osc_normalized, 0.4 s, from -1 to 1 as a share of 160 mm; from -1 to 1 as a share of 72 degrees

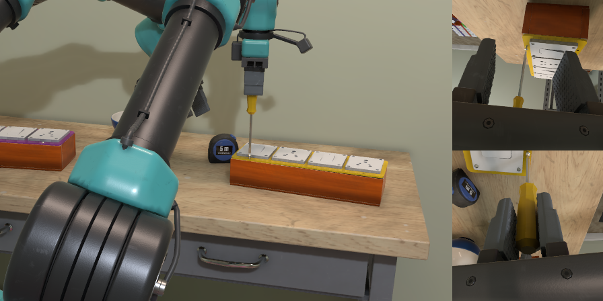R 768 19 219, 0 0 -100, -89 -46 0, 20. L 761 163 147, -4 -53 -85, 100 -2 -4, 57. Camera -400 -595 506, 82 48 -31, 51 -86 3

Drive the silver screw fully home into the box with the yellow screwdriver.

[0.009, 0.007, 0.000, 0.000, 0.001, 0.639, 1.00, 0.000, 0.000, 0.000, 0.000, 0.000, 0.000, -0.21]
